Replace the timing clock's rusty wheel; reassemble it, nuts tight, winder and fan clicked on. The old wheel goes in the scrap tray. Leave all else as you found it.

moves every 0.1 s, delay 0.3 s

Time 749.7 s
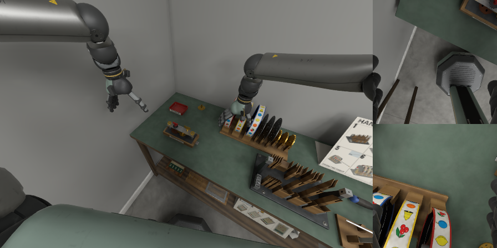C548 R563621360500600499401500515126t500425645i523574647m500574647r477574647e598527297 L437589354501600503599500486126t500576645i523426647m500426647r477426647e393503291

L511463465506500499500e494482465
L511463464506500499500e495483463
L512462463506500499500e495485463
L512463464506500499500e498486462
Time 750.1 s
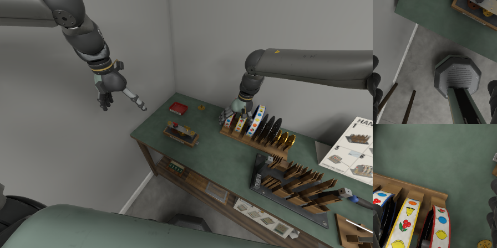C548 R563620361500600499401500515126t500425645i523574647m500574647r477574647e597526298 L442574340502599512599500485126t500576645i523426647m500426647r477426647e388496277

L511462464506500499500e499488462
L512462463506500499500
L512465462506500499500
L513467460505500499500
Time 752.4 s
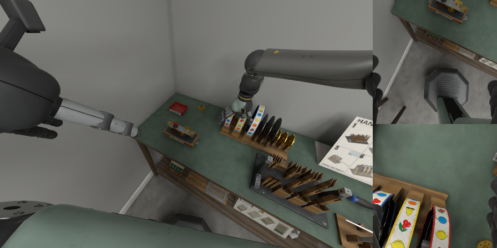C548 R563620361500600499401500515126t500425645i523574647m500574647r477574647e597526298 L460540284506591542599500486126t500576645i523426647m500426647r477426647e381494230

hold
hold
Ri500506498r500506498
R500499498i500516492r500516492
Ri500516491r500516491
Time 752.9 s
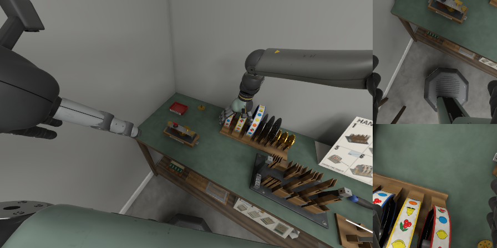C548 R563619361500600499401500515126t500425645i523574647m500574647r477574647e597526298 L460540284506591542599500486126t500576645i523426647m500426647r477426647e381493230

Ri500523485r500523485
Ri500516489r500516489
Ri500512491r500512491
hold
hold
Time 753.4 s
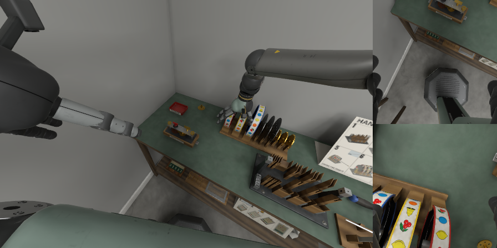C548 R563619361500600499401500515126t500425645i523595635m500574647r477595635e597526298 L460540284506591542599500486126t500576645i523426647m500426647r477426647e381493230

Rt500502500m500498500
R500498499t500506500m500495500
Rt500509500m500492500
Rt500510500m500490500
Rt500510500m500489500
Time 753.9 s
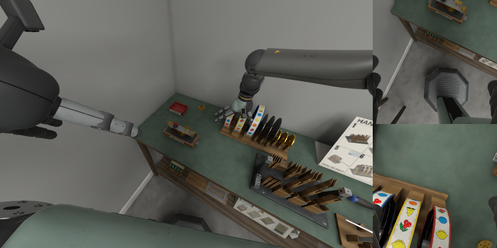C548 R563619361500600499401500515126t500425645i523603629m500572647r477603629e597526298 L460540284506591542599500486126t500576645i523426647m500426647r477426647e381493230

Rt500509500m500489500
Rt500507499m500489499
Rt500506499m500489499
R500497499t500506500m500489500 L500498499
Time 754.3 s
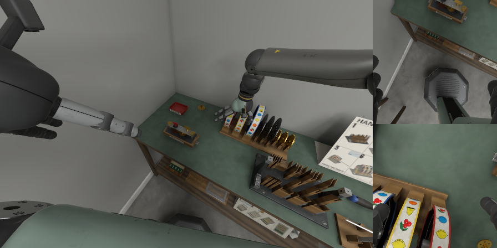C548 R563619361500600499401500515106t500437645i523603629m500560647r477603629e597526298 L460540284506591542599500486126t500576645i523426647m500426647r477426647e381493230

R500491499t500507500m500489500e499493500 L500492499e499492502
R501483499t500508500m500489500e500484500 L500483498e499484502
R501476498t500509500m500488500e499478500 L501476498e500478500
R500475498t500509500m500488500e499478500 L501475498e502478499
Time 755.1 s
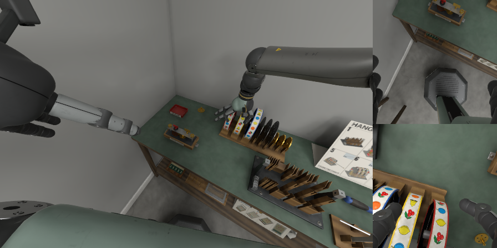C548 R563617361500600500401500515064t500452645i523603629m500534647r477603629e597524298 L460538284507591542599499486126t500576645i523426647m500426647r477426647e382492230

Rt500510500m500495500
Rt500511500m500495500
Rt500512500m500498500 L501498498
R501498498t500513500
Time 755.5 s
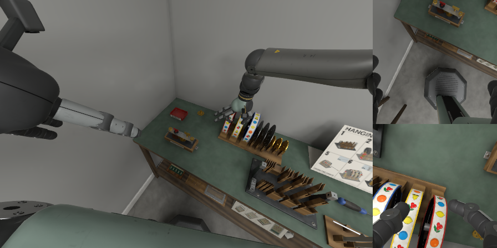C548 R563619361500600499401500515041t500462645i523603629m500521647r477603629e597526298 L460541284507591542599499485126t500576645i523426647m500426647r477426647e381494230

Rt500505499m500496499
Rm500499500
Rt500502499 B504504507
Rt500505500 B512512521
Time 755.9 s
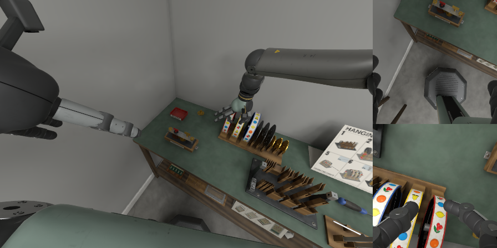C548 R563619361500600499401500515026t500474645i523603629m500518647r477603629e597526298 L460540284507591542599499485126t500576645i523426647m500426647r477426647e381494230

Rt500504500m500501500 B522522539
Rt500504500 B530530553
Rt500507498i500498501m500488496r500498501 B534534559
Rt500499500i500499500m500501500r500499500 B534535559
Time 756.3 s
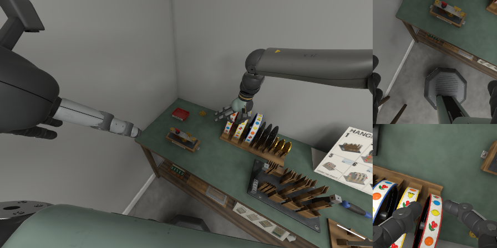C547 R562619362499600500401499515022t500477645i523603629m500517646r477603629e592526304 L460540284506590542599500486126t500576645i523426647m500426647r477426647e378494232

Rt500500501i500501500r500501500 B529530552
Rt500499501m500506502 B521522540
B510511521
Rt500501500
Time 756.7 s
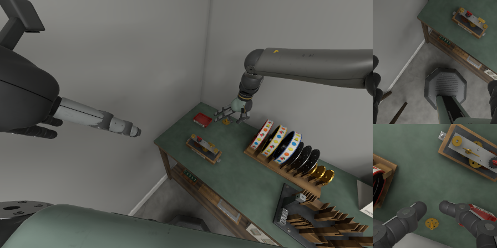C548 R563620360500600499401500515014t500481644i523601630m500513645r477601630e595525299 L460541284507591541599499486126t500576645i523426647m500426647r477426647e381494228

B499500501
B501500502
B503502504
B504503505
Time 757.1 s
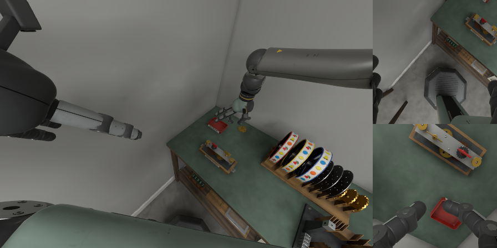C548 R564618360500600499401500515019t500480645i523603629m500517647r477603629e599525297 L461540283507590542599499485126t500576645i523426647m500426647r477426647e383493229

B505504507
B505505508
B505505508
B505505509
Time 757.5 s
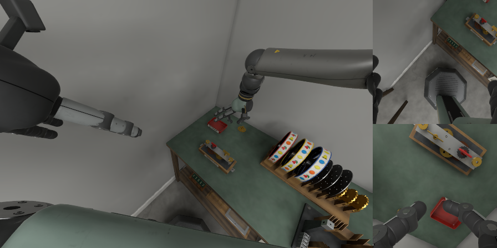C548 R563619361499600499401500515019t500481645i523603629m500517647r477603629e597526299 L460540284507591542599499486126t500576645i523426647m500426647r477426647e381494230

B506505511
B507506512
B507507512
B507508512
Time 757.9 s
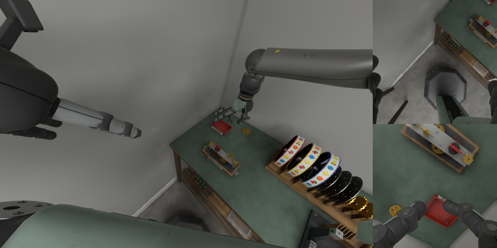C548 R563619361500600499401500515019t500481645i523603629m500517647r477603629e597526298 L460540284507591542599499485126t500576645i523426647m500426647r477426647e381494230

B507507513
B508507513
B508507513
B508508514
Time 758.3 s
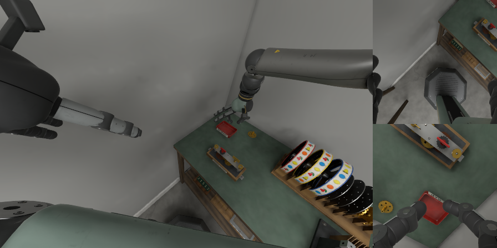C548 R563619361500600499401500515019t500481645i523603629m500517647r477603629e597526299 L460540284507591542599499485126t500576645i523426647m500426647r477426647e381494230

B507507514
B508507513
B508507513
B507507513
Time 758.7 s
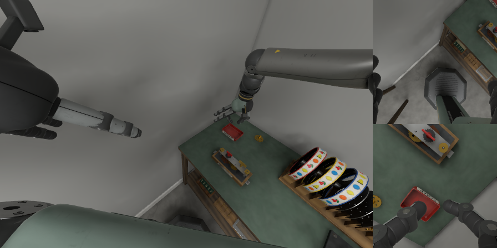C548 R563619361500600499401500515019t500481645i523603629m500517647r477603629e597526298 L460540284507591542599499485126t500576645i523426647m500426647r477426647e381494230

B506506512
B506506511
B506506510
B506505509
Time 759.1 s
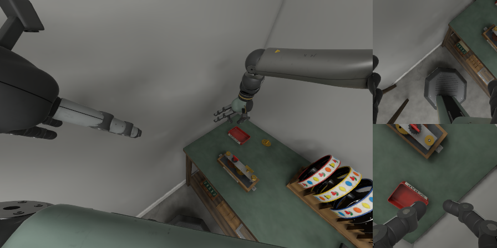C548 R563619361500600499401500515019t500481645i523603629m500517647r477603629e597526298 L460540284507591542599499485126t500576645i523426647m500426647r477426647e381494230

B505504508
B504504507
B504504506
B503503505
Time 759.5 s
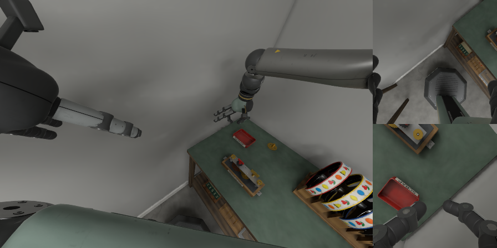C548 R563619361500600499401500515019t500481645i523603629m500517647r477603629e597526299 L460540284507591542599499485126t500576645i523426647m500426647r477426647e381494230

B502502504
hold
B501501501
hold
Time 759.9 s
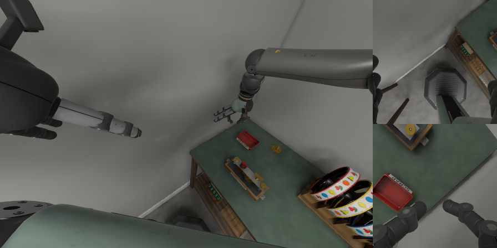C548 R563619361500600499401500515019t500481645i523603629m500517647r477603629e597526298 L460540284507591542599499485126t500576645i523426647m500426647r477426647e381494230

B501501502
B501501503
B502502504
B503503505
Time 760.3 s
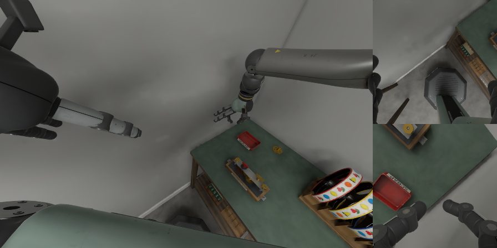C548 R563619361500600499401500515019t500481645i523603629m500517647r477603629e597526298 L460540284507591542599499485126t500576645i523426647m500426647r477426647e381494230

B504503506
B504503506
B504503506
B503503506
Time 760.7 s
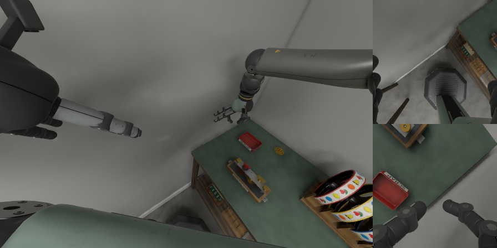C548 R563619361499600499401500515019t500481645i523603629m500517647r477603629e597526298 L460540284507591542599499485126t500576645i523426647m500426647r477426647e381494230

B503503506
B503503505
B502503504
B502502503
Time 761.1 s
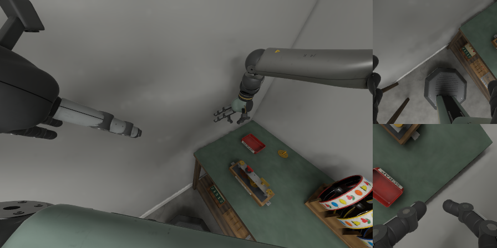C548 R563619361500600499401500515019t500481645i523603629m500517647r477603629e597526298 L460540284507591542599499485126t500576645i523426647m500426647r477426647e381494230

hold
Rr500501499
hold
hold
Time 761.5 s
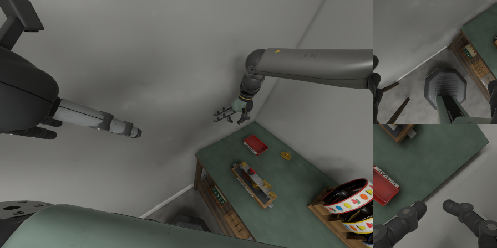C548 R563619361499600499401500515019t500481645i523603629m500517647r477600631e598526298 L460540284507591542599499485126t500576645i523426647m500426647r477426647e381494231

Rr500503498
hold
hold
R500499499500500500500r500504497
hold
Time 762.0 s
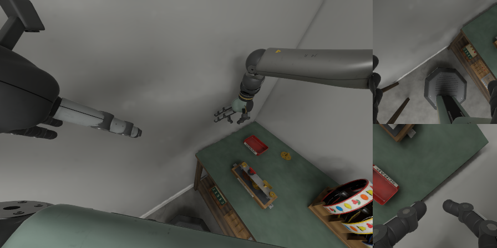C548 R563619361499600499401499514019t500481645i523603629m500517647r477600631e598526298 L460540284507591542599499485126t500576645i523426647m500426647r477426647e381494231

Rr500504497
hold
Rr500502498
Rr500504496
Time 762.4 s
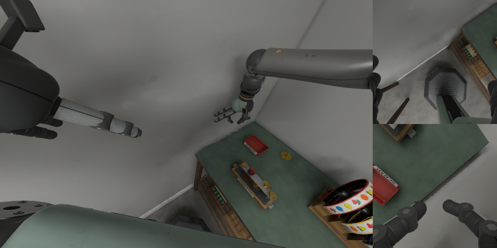C548 R563619360499600499401499514019t500481645i523603629m500517647r477601630e598526298 L460540284507591542599499485126t500576645i523426647m500426647r477426647e381494230

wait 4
R500499499500500500500r500503497
hold
Rr500502498
hold
Rr500502499
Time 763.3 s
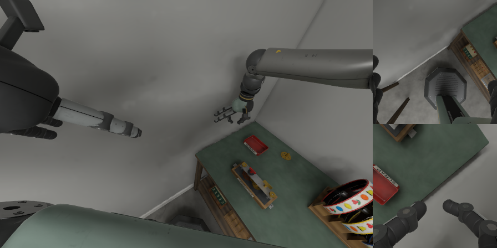C548 R563619360499600499401500514019t500481645i523603629m500517647r477602629e598525298 L460540284507591542599499485126t500576645i523426647m500426647r477426647e381494230

R500500497
R503501492500498500500
R506503485500494501500r500502498
R510507478500491502500r500499501
R512511472500490502500
R514515468501488502500
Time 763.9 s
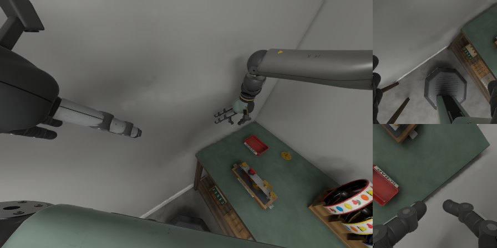C548 R565620357499600499400499509019t500481645i523603629m500517647r477604628e601525296 L460540284507591542599499485126t500576645i523426647m500426647r477426647e381494230

R515517465500486502500r500499501
R516518464499486502500
R515519465500486503500e525506479
R514518466500486503500
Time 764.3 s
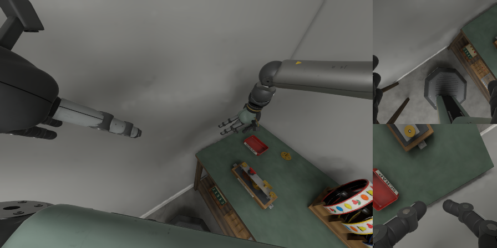C548 R569625347496600500400496494019t500481645i523603629m500517647r477603628e610527290 L460540284507591542599499485126t500576645i523426647m500426647r477426647e381494230

R515518465499485502500
R515519465499486502500e523519479
R513518467499487502500e522521479
R513517470499488502500e517514481
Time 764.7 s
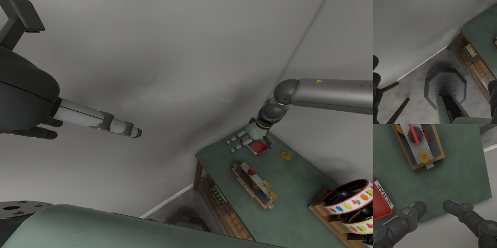C548 R577634330493600498405492470019t500481645i523603629m500517647r477603629e624531279 L460540284507591542599499485126t500576645i523426647m500426647r477426647e381494231

R511513475499489501500e512508485
R508510480499492501500e509507488
R505508485499494501500e508509490
R502504492e505508495
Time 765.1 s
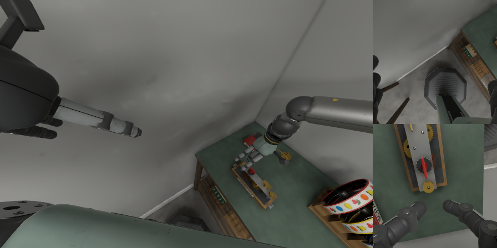C548 R582641318491599495412489453019t500481645i523603629m500517647r477603629e632537270 L460540284507591542599499485126t500576645i523426647m500426647r477426647e381494231

Re502504499
hold
hold
hold
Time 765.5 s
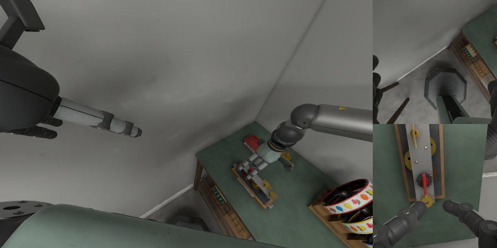C548 R584644314490599494415488449019t500481645i523603629m500517647r477603629e634541267 L460540284507591542599499485126t500576645i523426647m500426647r477426647e381494231

R504507499
R508515498
R507520498501501500500
R504521499501502500500e503517499
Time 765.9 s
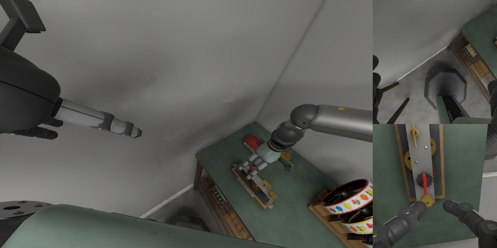C548 R584645314490599494415488449019t500481645i523603629m500517647r477603629e635541267 L460540284507591542599499485126t500576645i523426647m500426647r477426647e381494231

R502522498e502518501
R501521499t500501500m500498500
R500516500t500505500m500495500
R499512499
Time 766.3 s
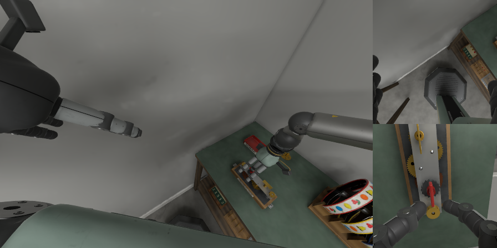C548 R586655313490599494414488450019t500481645i523603629m500517647r477603629e635548267 L460541284507591542599499485126t500576645i523426647m500426647r477426647e381494231

R499505499t500505500m500495500
Rt500505500m500495500
Rt500505500m500495500
Rt500505500m500495500
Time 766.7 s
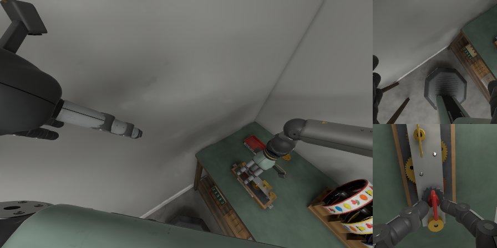C548 R587661313490599494414488450011t500484645i523603629m500513647r477603629e635551268 L460541284507591542599499485126t500576645i523426647m500426647r477426647e381494231

Rt500505500m500494500
Rt500502500m500499499
Rt500512494i500497502m500480489r500498502
Rt500524485i500495505m500463473r500495504
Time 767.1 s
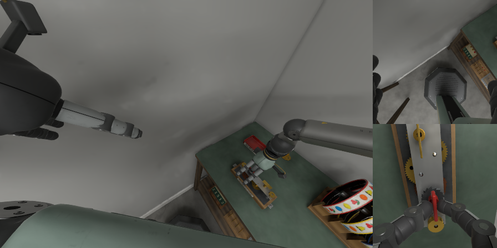C548 R587661313490599495414488450002t500489645i523603629m500509648r477603629e635551269 L460541284507591542599499485126t500576645i523426647m500426647r477426647e381494231

Rt500533477i500494505m500453459r500492506
Ri500494505m500454461r500493506
Ri500493506r500494505
Ri500494504r500493505
Ri500497502
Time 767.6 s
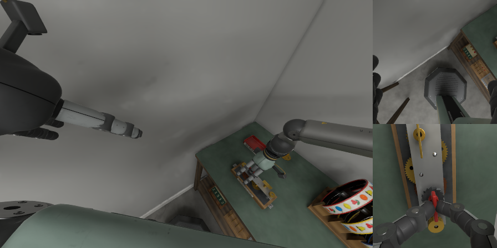C548 R587661313490599494414488450000t500492644i523596635m500507646r477596634e635551269 L460541284507591542599499485126t500576645i523426647m500426647r477426647e381494231

hold
Ri500496503r500495503
Rr500494504
R499496500i500497501r500494504
R499493500i500501499r500496502
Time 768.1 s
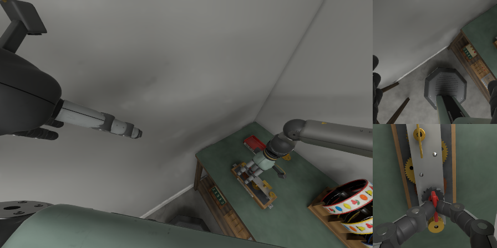C548 R587661313490599494414488450000t500492644i523590639m500507646r477589640e635551269 L460541284507591542599500485126t500576645i523426647m500426647r477426647e381494231

R499491500r500499500
R499490499
R499492498t500530479m500454461r500499500
R500493498r500497501
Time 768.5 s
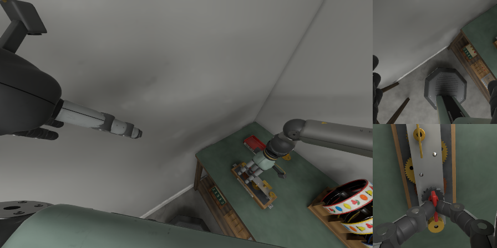C548 R586660314490599495414488450000t500492643i523584643m500507646r477583643e635550268 L460541284507591542599500485126t500576645i523426647m500426647r477426647e381494231

R499491499
R499487501r500496502
R497486505
R493491512
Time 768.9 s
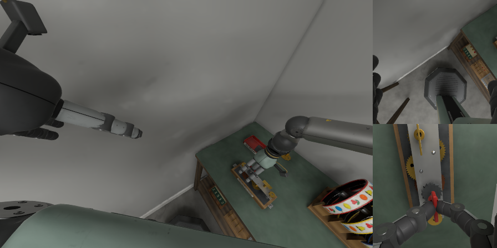C548 R587656314490599495414488450000t500492643i523584643m500507646r477581644e635549267 L460541284507591542599499485126t500576645i523426647m500426647r477426647e381494231

R489499519
R486507526
R484514533e475503534
R481519538e471507537
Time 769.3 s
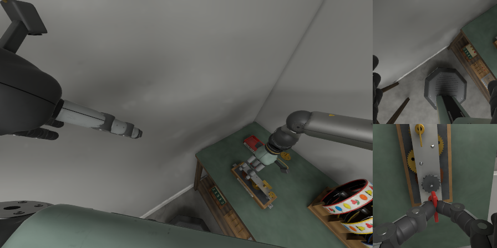C548 R584652318490599495414488450000t500492643i523584643m500507646r477578645e633547272 L460541284507591542599500485126t500576645i523426647m500426647r477426647e381494231

R480522540
R479525540
R482526537
R484524533
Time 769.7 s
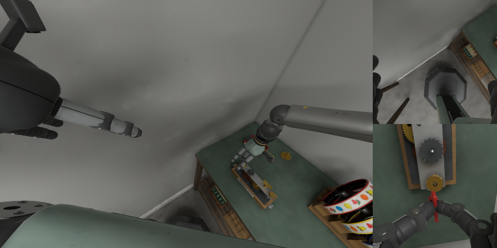C548 R577659332490599494414488450000t500492643i523584643m500507646r477578645e621550287 L460540284507591542599499486126t500576645i523426647m500426647r477426647e381494231

R486522529
R489519523
R492516516
R495514509
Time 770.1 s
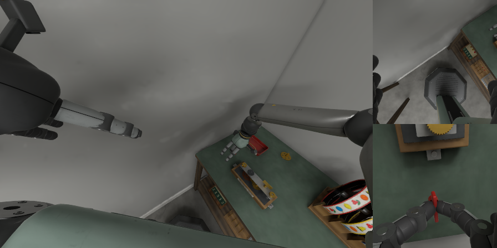C548 R569670348489599494414488450000t500492643i523584643m500507646r477578645e606559298 L460541284507591542599499485126t500576645i523426647m500426647r477426647e381494230

R498509504
R500504500
hold
R500499499
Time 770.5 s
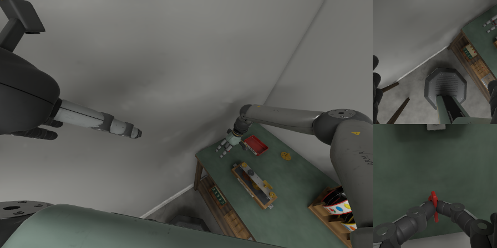C548 R566677355490599494414488450000t500492643i523584643m500507646r477578645e599564301 L460541284507591542599499485126t500576645i523426647m500426647r477426647e381494230

hold
R500501499
R502505499499500502500
R502508499498500502500t500516491i500502499m500473484
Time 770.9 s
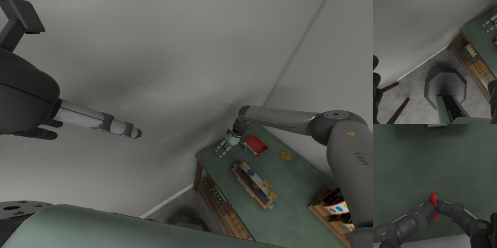C548 R566678355490599494414488450000t500492643i523584643m500507646r477578645e599564302 L460541284507591542599499485126t500576645i523426647m500426647r477426647e381494230

R501507499t500499500i500501500m500499500
R500504499500500501500m500500501
R500501499m500501500
Rt500500499i500499500
